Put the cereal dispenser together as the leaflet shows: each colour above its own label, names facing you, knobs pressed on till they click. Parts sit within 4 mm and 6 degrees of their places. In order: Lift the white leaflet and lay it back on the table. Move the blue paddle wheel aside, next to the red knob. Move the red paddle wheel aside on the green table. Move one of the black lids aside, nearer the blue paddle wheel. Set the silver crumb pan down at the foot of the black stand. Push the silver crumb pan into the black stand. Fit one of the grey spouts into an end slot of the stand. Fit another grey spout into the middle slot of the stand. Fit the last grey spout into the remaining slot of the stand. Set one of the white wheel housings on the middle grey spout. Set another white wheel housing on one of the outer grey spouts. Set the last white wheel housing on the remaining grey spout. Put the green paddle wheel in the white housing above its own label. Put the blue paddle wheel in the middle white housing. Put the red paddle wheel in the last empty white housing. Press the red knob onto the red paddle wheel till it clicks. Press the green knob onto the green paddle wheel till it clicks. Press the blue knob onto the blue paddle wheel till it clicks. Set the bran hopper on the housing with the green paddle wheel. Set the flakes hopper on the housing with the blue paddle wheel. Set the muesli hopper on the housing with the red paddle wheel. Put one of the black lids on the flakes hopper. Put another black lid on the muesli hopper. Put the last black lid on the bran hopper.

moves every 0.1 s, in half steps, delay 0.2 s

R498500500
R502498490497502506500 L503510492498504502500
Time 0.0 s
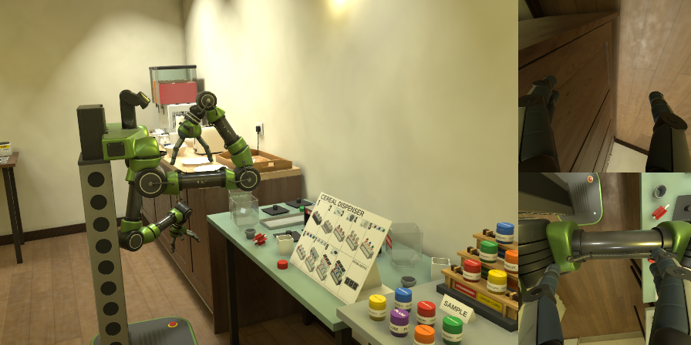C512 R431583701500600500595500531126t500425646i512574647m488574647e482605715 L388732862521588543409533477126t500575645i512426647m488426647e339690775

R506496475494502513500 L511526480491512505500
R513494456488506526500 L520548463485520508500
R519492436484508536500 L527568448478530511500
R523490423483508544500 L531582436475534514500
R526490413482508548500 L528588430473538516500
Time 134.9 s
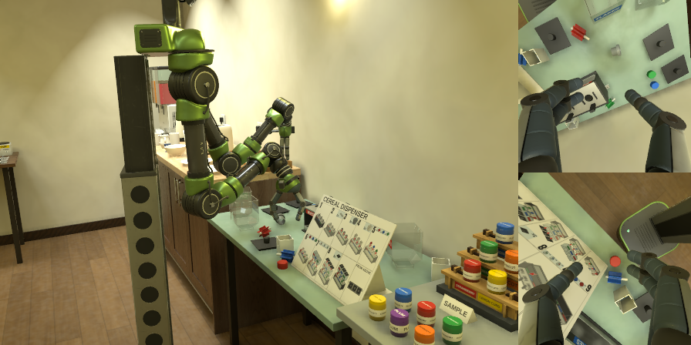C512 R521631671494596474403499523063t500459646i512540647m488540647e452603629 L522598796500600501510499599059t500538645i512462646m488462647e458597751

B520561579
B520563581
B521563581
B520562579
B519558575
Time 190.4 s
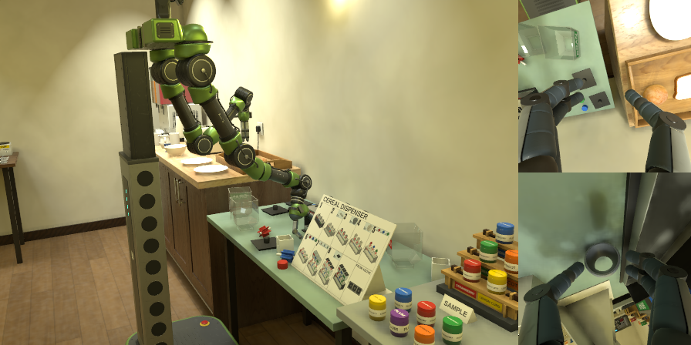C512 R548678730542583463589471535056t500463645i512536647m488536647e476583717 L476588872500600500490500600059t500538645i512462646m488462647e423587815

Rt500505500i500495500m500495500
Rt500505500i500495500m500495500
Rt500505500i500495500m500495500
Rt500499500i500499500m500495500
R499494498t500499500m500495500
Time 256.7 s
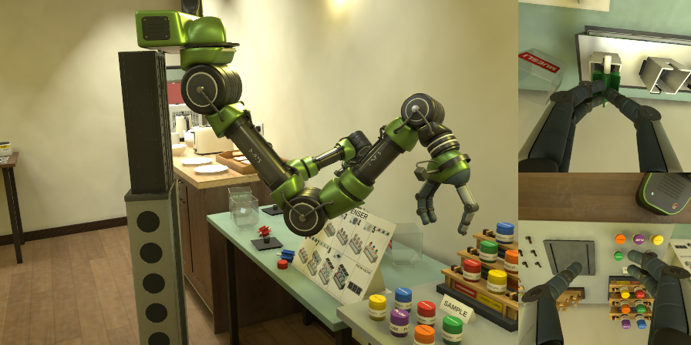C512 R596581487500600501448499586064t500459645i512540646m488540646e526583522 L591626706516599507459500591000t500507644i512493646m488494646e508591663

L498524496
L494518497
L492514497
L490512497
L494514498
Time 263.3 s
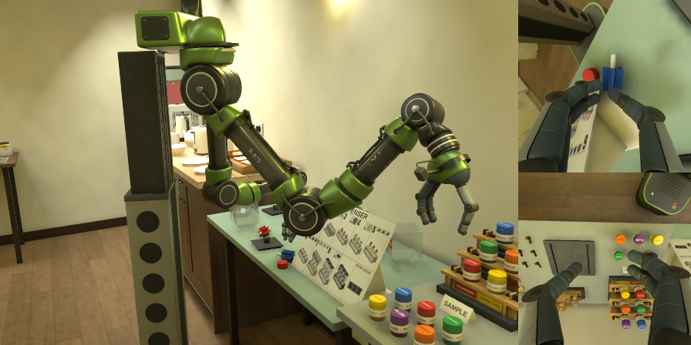C512 R596581487500600501448499586064t500459645i512540646m488540646e526583522 L523666691475587457545550574009t500513645i512488646m488487647e461603649

L496548494t500496500i500503500m500505499
L498532496i500504500m500506499
L496516496t500496500i500504500
L496504496t500495500i500505500m500505500
Lt500500501i500505500m500499500
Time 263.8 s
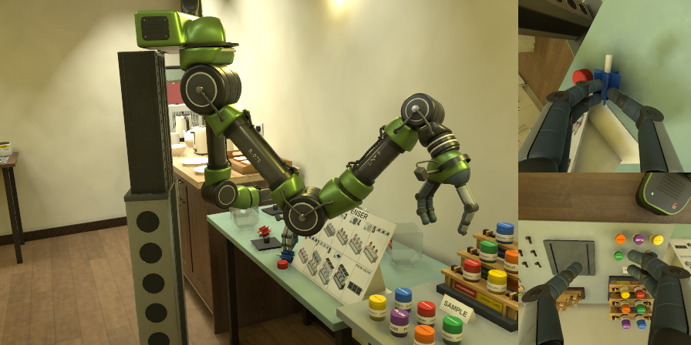C512 R596581487500600501448499586064t500459645i512540646m488540646e526583522 L522674689476586456542550576002t500510645i512490646m488491646e460603649

Lt500497499i500502499m500502499
Lt500489494i500508496m500508496
Lt500481489i500513493m500515493
Lt500480488i500515492m500516492
L498494500t500482490
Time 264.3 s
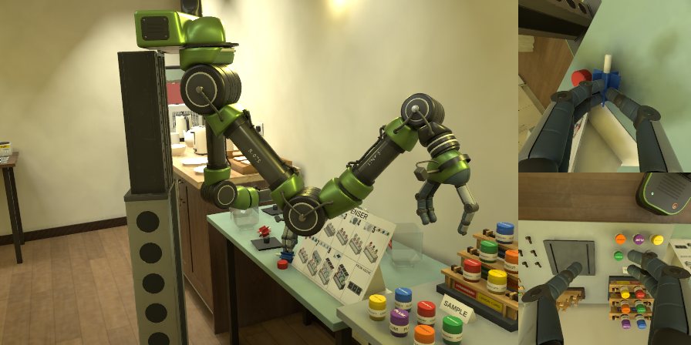C512 R596581487500600501448499586064t500459645i512540646m488540646e526583522 L522675689476587456542550576000t500508645i512493646m488492646e460603649

L498474502500498500500
L500448506502496500500m500516493
L510420519504488500500
L521400536510480501500
L537392555514472499500
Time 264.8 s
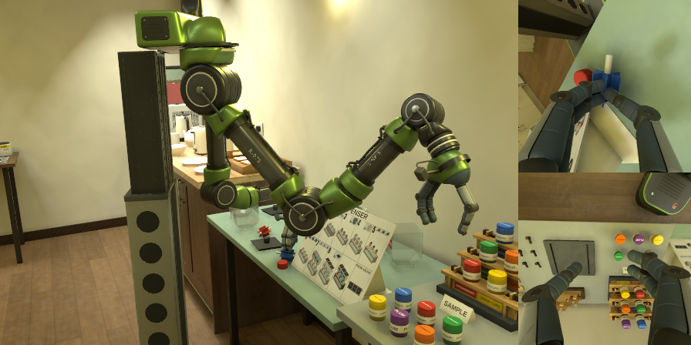C512 R596581487500600501448499586064t500459645i512540646m488540646e526583522 L522670689477587456541550576000t500507644i512493646m488493646e460603648

L552390566518466499500
L564396571520464496500
L574402572522462494500
L582408572521462492500
L586410571523460490500
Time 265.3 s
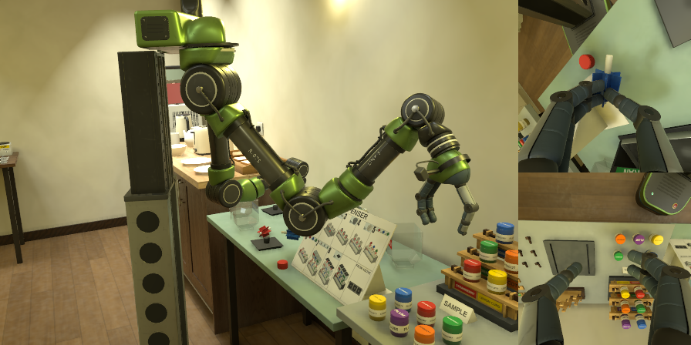C512 R596581487500600501448499586064t500459645i512540646m488540646e526583522 L531651700486591462526541588000t500507644i512493646m488493646e468603655

L588412571523460490500
L590414571523460490500
L592416571523460490500
L592418571525460490500
L592424569525460490500
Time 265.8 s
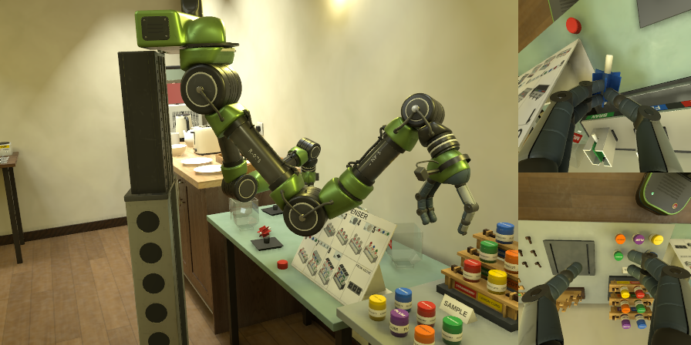C512 R596581487500600501448499586064t500459645i512540646m488540646e526583522 L548634714500597474503526597000t500507644i512493646m488493646e482600665

L590432567525460488500
L588446565525458488500
L585460563525458488500
L577480554523460490500
L562500545521464492500
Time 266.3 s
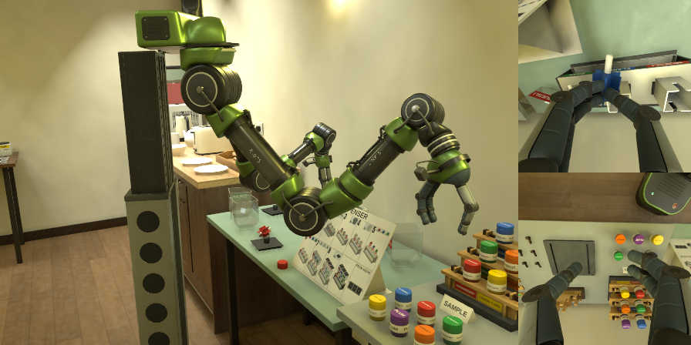C512 R596581487500600501448499586064t500459645i512540646m488540646e526583522 L568621729512599494475509596000t500507644i512493646m488493646e497594672

L543518531516474495500
L524528518512482495500t500483491m500517491
L511528509
L502522504
L498514500
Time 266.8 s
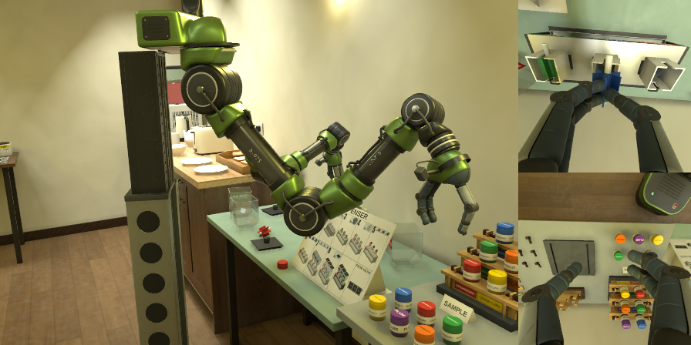C512 R596581487500600501448499586064t500459645i512540646m488540646e526583522 L577623735516599506459501591000t500507644i512493646m488493646e503591674

L498510500
hold
L498504500
hold
hold
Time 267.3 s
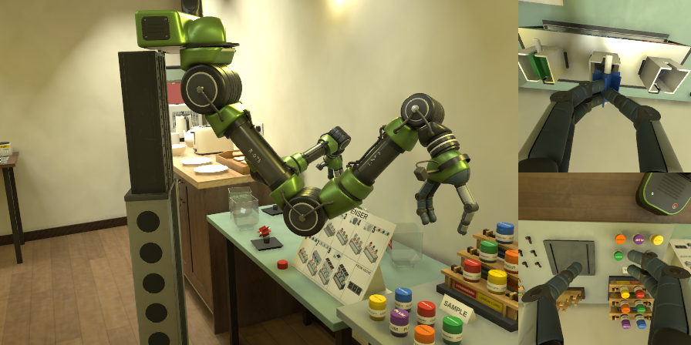C512 R596581487500600501448499586064t500459645i512540646m488540646e526583522 L577625736517598507458501591000t500507644i512493646m488493646e503591674

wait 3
L498498498
hold
hold
L500508494
L501518492500500502500
L501526492
L500524494
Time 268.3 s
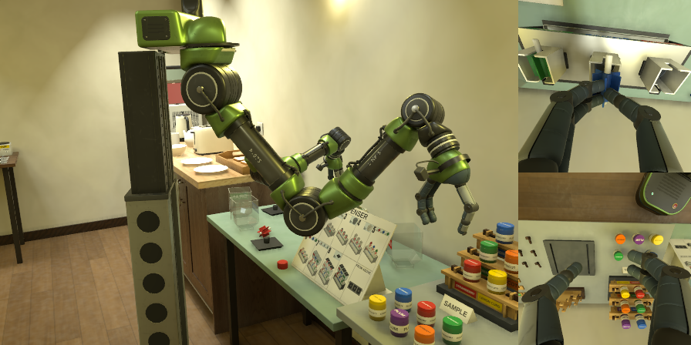C512 R596581487500600501448499586064t500459645i512540646m488540646e526583522 L577626735517598507458501591000t500507644i512493646m488493646e502592674

L496518494
L492514495
L492512497
L494514498
L500514502497500508500
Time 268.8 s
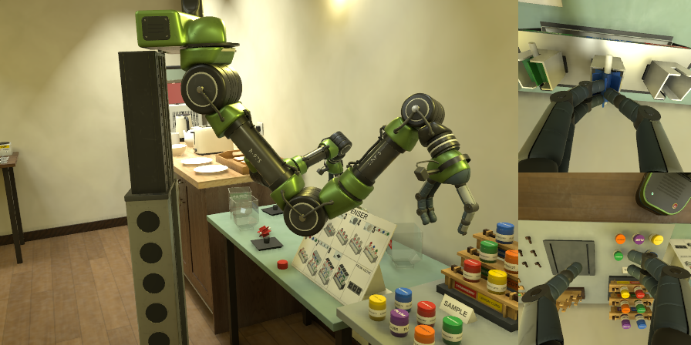C512 R596581487500600501448499586064t500459645i512540646m488540646e526583522 L577631734515599507458500591000t500507644i512493646m488493646e501592673

L506516503491498517500
L513516507488500525500
L513516507488500527500t500484492i500516492
L508512505490500521500
hold
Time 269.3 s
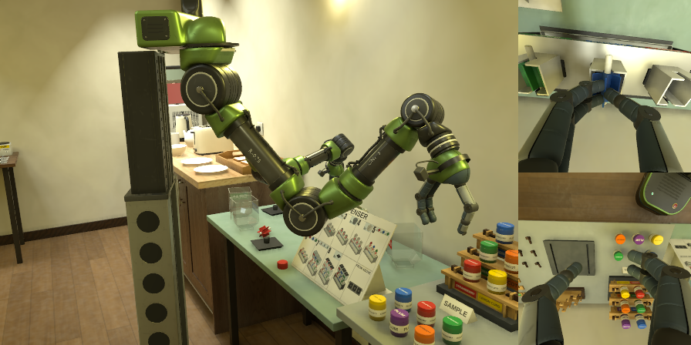C512 R596581487500600501448499586064t500459645i512540646m488540646e526583522 L578634735507600503458500591000t500507644i512493646m488493646e507588676

hold
hold
hold
hold
L500504500
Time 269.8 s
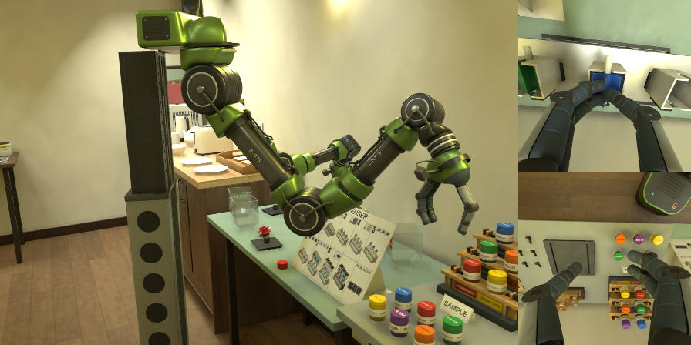C512 R595581487500600501448499586064t500459645i512540646m488540646e526583522 L578635735500600499458500591000t500507644i512493646m488493646e510586677

L498510498
L498516498
L496518498
L498514500
L498510500t500487494i500512494m500513494
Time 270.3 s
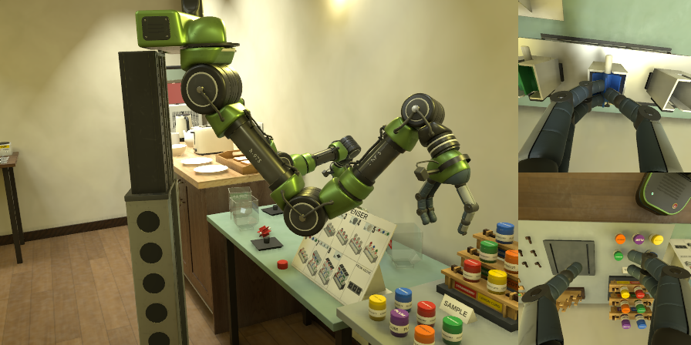C512 R596581487500600501448499586064t500459645i512540646m488540646e526583522 L579637735500600499458500591000t500507644i512493646m488493646e510586677

L498506500t500496498i500504498m500504498
Lt500501500i500499500m500499500
Lt500502500i500498500m500498500
Lt500502500i500498500m500498500
hold
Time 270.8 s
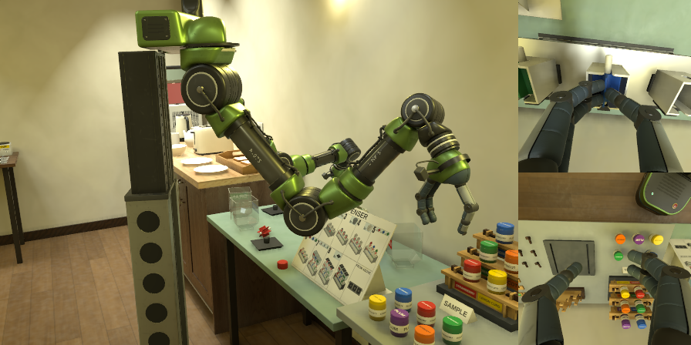C512 R596581487500600501448499586064t500459645i512540646m488540646e526583522 L579639735500600499458500591001t500510645i512491646m488491646e510586677

Lt500503500i500497500m500497500
L498494498t500503500i500496500m500496500
L498490498t500504500i500495500m500495500
L498486500t500504500i500495500m500495500
L498482500t500504501
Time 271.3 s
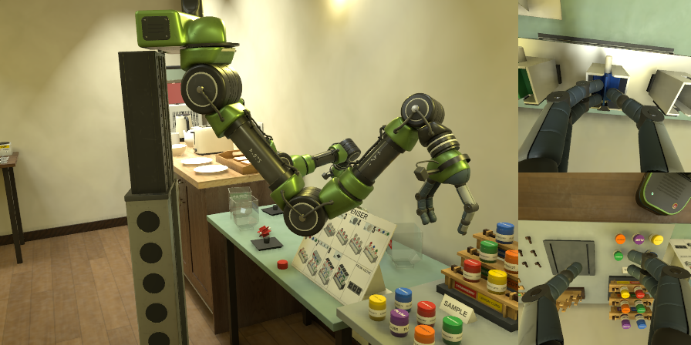C512 R596581487500600501448499586064t500459645i512540646m488540646e526583522 L579639735500600499458500591007t500513645i512488646m488488646e510586677

L494470500502494498500
L492460503503486494500
L486458505505474488500
L481464510507464483500
L473472510506458479500
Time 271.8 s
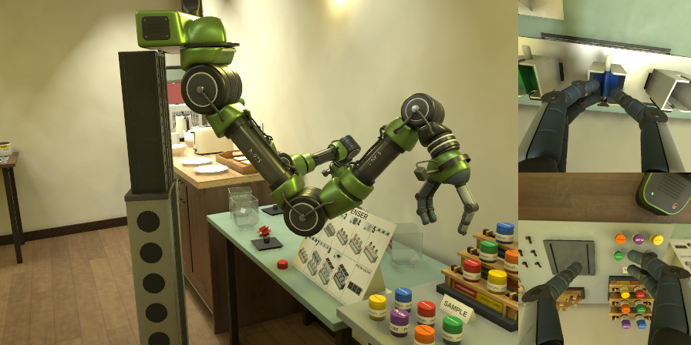C512 R596581487500600501448499586064t500459645i512540646m488540646e526583522 L578634735502600501454500589016t500517646i512484646m488484646e510586677

L469478513506456479500t500497500i500503501m500503501
L467482513508456479500t500496499i500501500m500501500
L463488513508454479500t500490496i500507498m500507498
L461492513508454479500t500497499i500503499m500503499
L459496513506454477500t500492497i500508498m500507498
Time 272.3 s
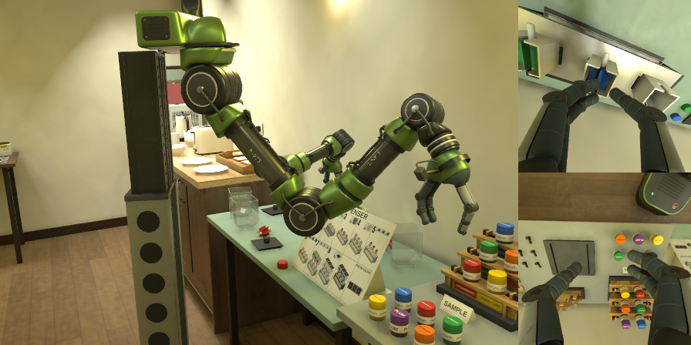C512 R596581487500600501448499586064t500459645i512540646m488540646e526583522 L574629738514599507432504573011t500514645i512486647m488485646e504590676

L457500514506454477500t500501500i500500501m500500501
L457502516508454477500t500493497i500505498m500505498
L455506514508454479500t500506503i500496502m500497502
L455508514508454479500
L455510514508454479500i500496502m500496502
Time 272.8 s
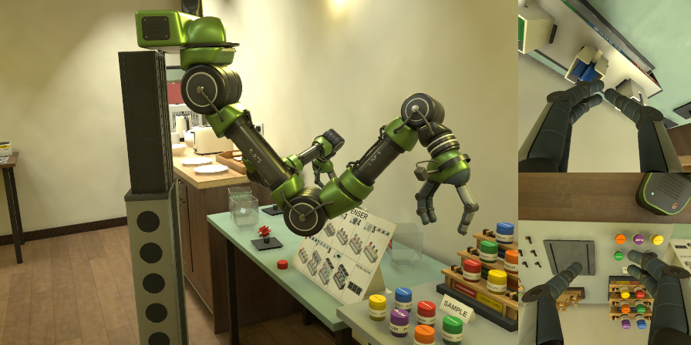C512 R596581487500600501448499586064t500459645i512540646m488540646e526583522 L566629741524595518414512550000t500507642i512492645m488491645e497594674

L455512514506454479500
L455514514508456479500
L455516514508456479500
L455520514508454479500
L455520512506454479500
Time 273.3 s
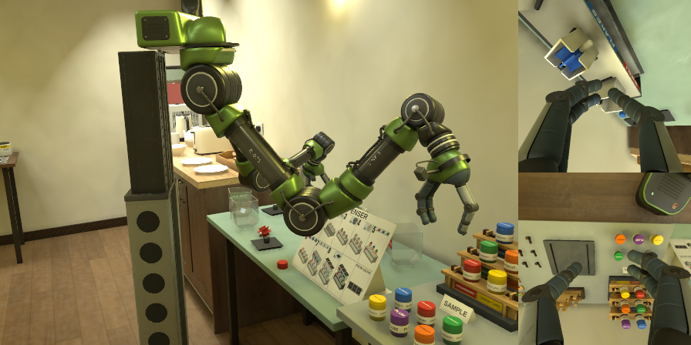C512 R596581487500600501448499586064t500459645i512540646m488540646e526583522 L558631744530590532405523523009t500514646i512488647m488488647e490597671

L455520512506452481500
L455520512506452481500
L457520512506452481500
L455520512506454481500
L455520512506454481500
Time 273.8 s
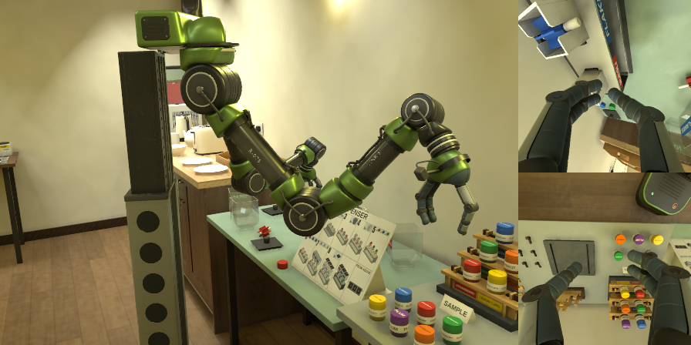C512 R596581487500600501448499586064t500459645i512540646m488540646e526583522 L550635746529584545406535495009t500514646i512488647m488488647e484599668

L455520510505454484500
L457518510505452484500
L457518510505452484500
L457518510503452484500
L457516510503450484500
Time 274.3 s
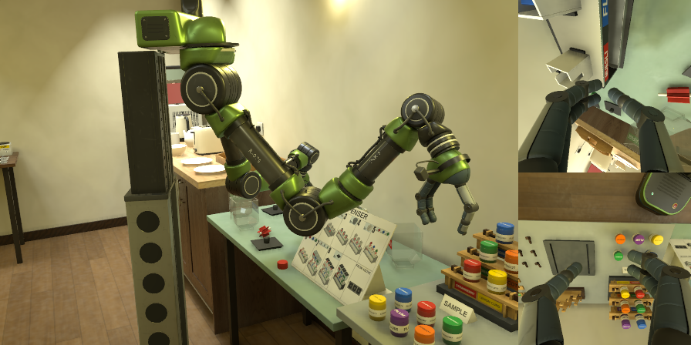C512 R596581487500600501448499586064t500459645i512540646m488540646e526583522 L542639749523579557417546469009t500514646i512488647m488488647e480601666

L457516510503450484500
L456516508503450486500
L456516508501452486500
L458514507501452486500
L459514509499452486500
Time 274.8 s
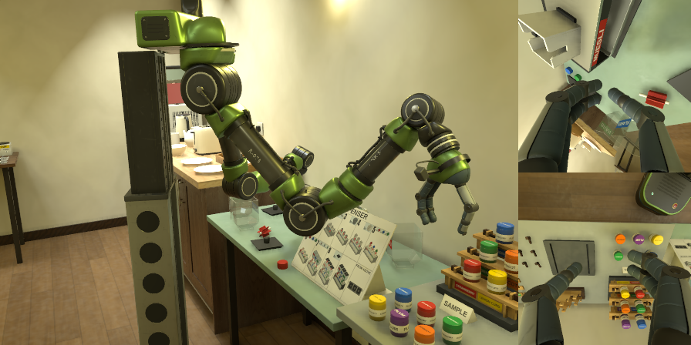C512 R596581487500600501448499586064t500459645i512540646m488540646e526583522 L534642751511576564437555445009t500514646i512488647m488488647e477601665

L459514509501450486500
L459514509499450488500
L459514509499450488500
L459512509499450488500
L459512509499450486500
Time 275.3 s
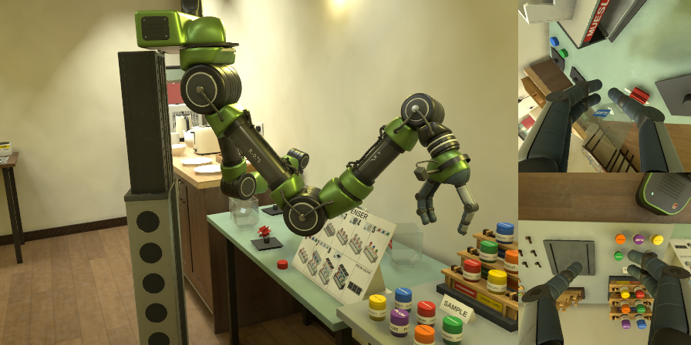C512 R596581487500600501448499586064t500459645i512540646m488540646e526583522 L525645753495576565466560427009t500514646i512488647m488488647e476601666

L459512509499450486500
L458514507499452486500
L458514507499452488500
L460514507499452488500
L461512509499450488500
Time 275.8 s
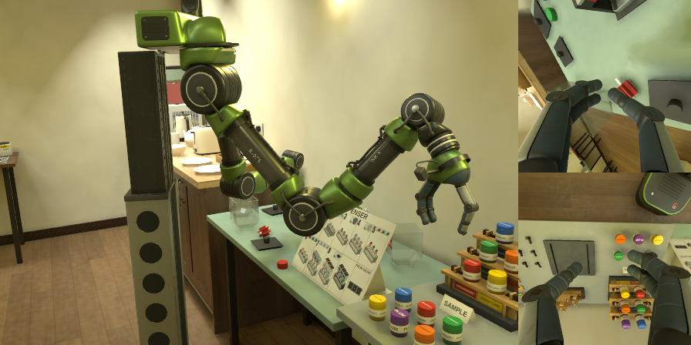C512 R596581487500600501448499586064t500459645i512540646m488540646e526583522 L518648754482577561493561421009t500514646i512488647m488488647e475601667

L463512509499450486500
L461514509499450486500
L463516509499450486500
L462516507497450486500
L465516509497452488500
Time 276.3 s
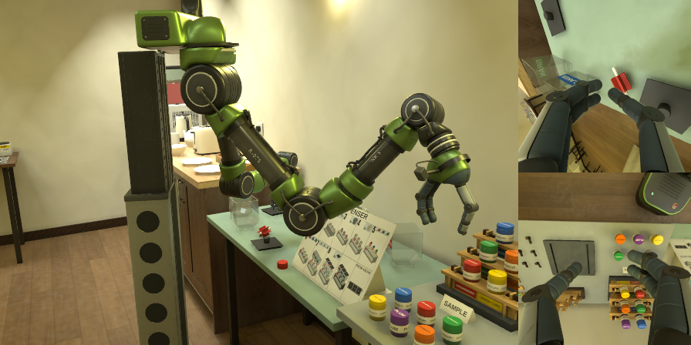C512 R596581487500600501448499586064t500459645i512540646m488540646e526583522 L509651756469580551528559424009t500514646i512488647m488488647e474601669

L467516509497452488500
L469518509499452488500
L470518506499450486500
L472522506499452486500
L476524504499456488500
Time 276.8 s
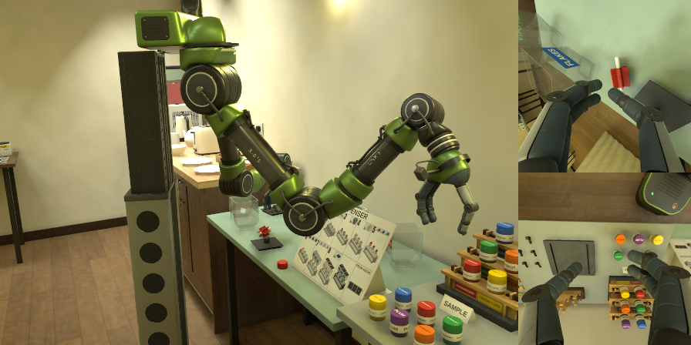C512 R596581487500600501448499586064t500459645i512540646m488540646e526583522 L504654757461583540553555435009t500514646i512488647m488488647e474600672

L482526503499464490500
L488532501
L494534500500488496500
L496528500
hold
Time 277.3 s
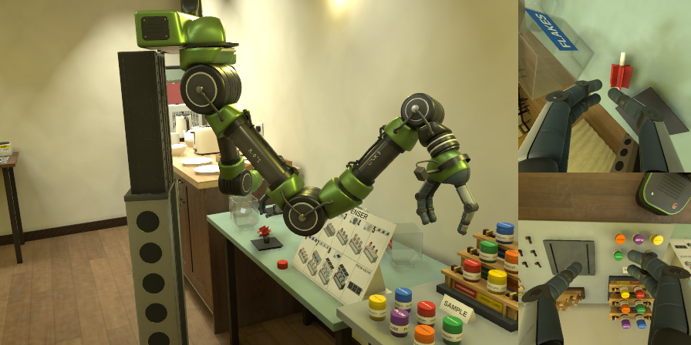C512 R596581487500600501448499586064t500459645i512540646m488540646e526583522 L500660758458586528571550451009t500514646i512488647m488488647e473600673

hold
hold
hold
L500516500
L502532500
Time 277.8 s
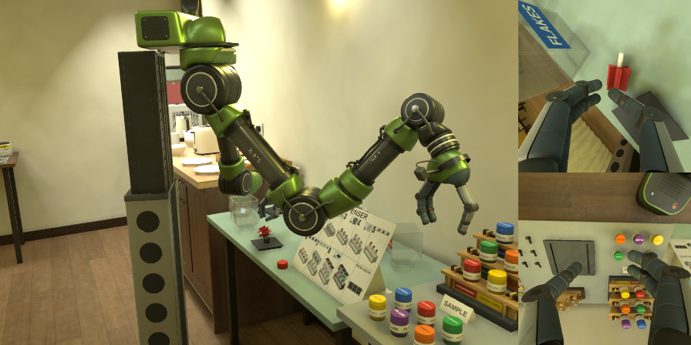C512 R596581487500600501448499586064t500459645i512540646m488540646e526583522 L500662758458587528572550451009t500514646i512488647m488488647e473600673

L504548500500498500500
L504556502
L502556502
L500548500t500495500i500505500m500505500
L496532500
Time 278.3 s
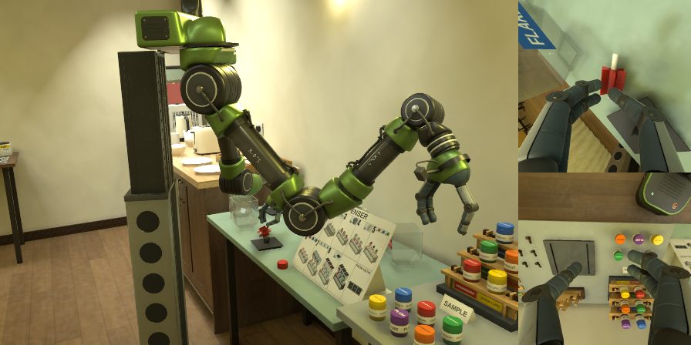C512 R596581487500600501448499586064t500459645i512540646m488540646e526583522 L501671758458586528572550452009t500514646i512488647m488488647e474600675

L494516500t500494500i500506500m500506500
Li500503500m500503500
L496500500t500492496i500506497m500506497
Lt500485492i500512494m500512494
Lt500480488i500516491m500516491
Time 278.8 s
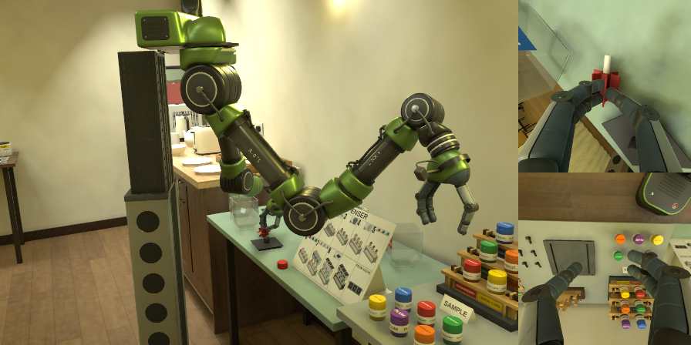C512 R596581487500600501448499586064t500459645i512540646m488540646e526583522 L500674759458586528572550452000t500509646i512492647m488492647e474599675

hold
Li500516492m500516492
L498494498
L498472498500504500500
L500450500500508502500
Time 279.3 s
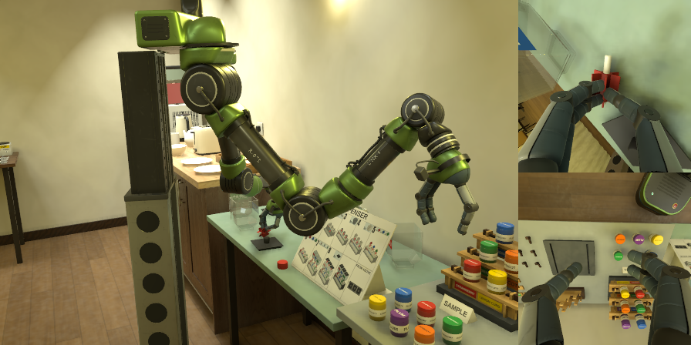C512 R596581487500600501448499586064t500459645i512540646m488540646e526583522 L500675759458586528572550452000t500507644i512493646m488493646e474599675

L506440502500520504500
L510444501501532508500
L514454501499544512500
L518460501499548514500
L520466500499550514500
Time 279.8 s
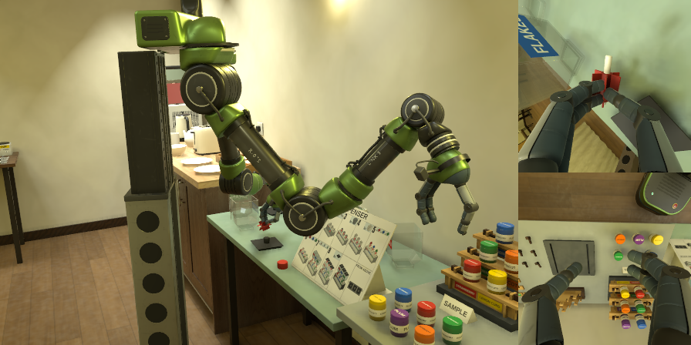C512 R595581487500600501448499586064t500459645i512540646m488540646e526583522 L501665759460585534563552443000t500507644i512493646m488493646e474600674

L522468502501550512500
L524470502501550512500
L524470502501550514500
L526470502499550514500
L526472502499550514500
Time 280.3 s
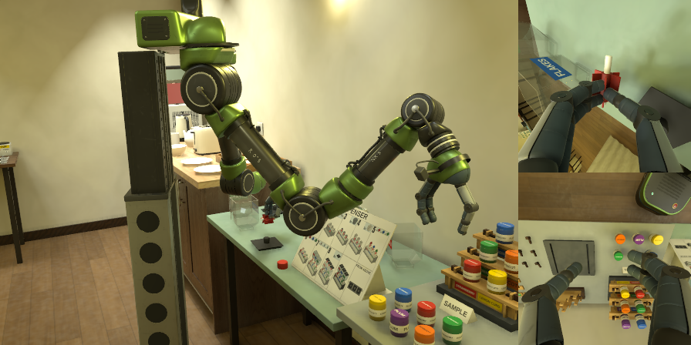C512 R596581487500600501448499586064t500459645i512540646m488540646e526583522 L506659760466582547536557426000t500507644i512493646m488493646e475600672

L526472502499550512500
L528472504501550512500
L528472502501550512500
L528472504501550514500
L528470504499550514500
